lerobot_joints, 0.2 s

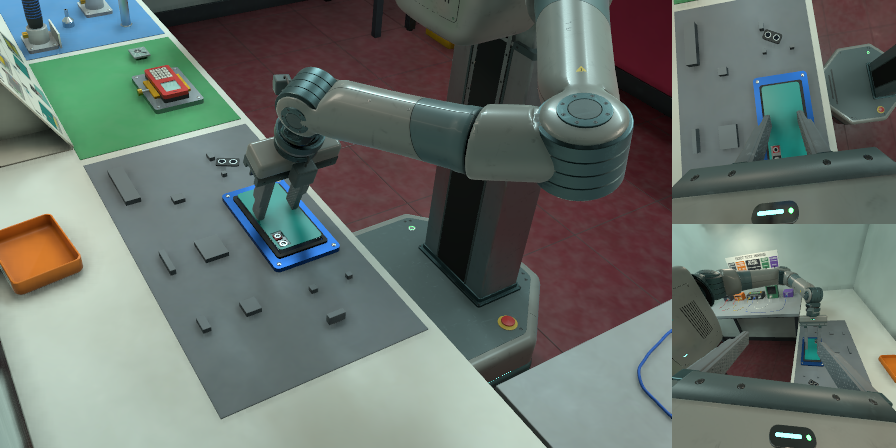R joints 50 34 -15 117 -61 89 -10, 466 -101 341, -21 91 -37, 96 11 -27, 128. L joints 76 55 -89 115 -89 65 -33, 527 194 34, 0 -39 -92, -100 0 0, 48. Torso joints 660. Base. Camera 935 1023 754, -41 -65 -63, -86 51 4
{"right_j1.pos": 50.3, "right_j2.pos": 33.6, "right_j3.pos": -15.1, "right_j4.pos": 116.6, "right_j5.pos": -61.2, "right_j6.pos": 88.7, "right_j7.pos": -10.2, "right_grip.pos": 100, "left_j1.pos": 76.3, "left_j2.pos": 55.1, "left_j3.pos": -88.5, "left_j4.pos": 115.2, "left_j5.pos": -88.9, "left_j6.pos": 64.6, "left_j7.pos": -32.9, "left_grip.pos": 38, "t1.pos": 660.2, "forward.pos": 0.0, "left.pos": 0.0, "turn_left.pos": 0.0}

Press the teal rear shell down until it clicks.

{"right_j1.pos": 50.6, "right_j2.pos": 33.6, "right_j3.pos": -15.1, "right_j4.pos": 116.6, "right_j5.pos": -61.1, "right_j6.pos": 88.7, "right_j7.pos": -9.9, "right_grip.pos": 100, "left_j1.pos": 77.3, "left_j2.pos": 54.5, "left_j3.pos": -88.2, "left_j4.pos": 117.0, "left_j5.pos": -90.1, "left_j6.pos": 65.5, "left_j7.pos": -27.6, "left_grip.pos": 38, "t1.pos": 658.7, "forward.pos": 0.1, "left.pos": 0.0, "turn_left.pos": 0.0}
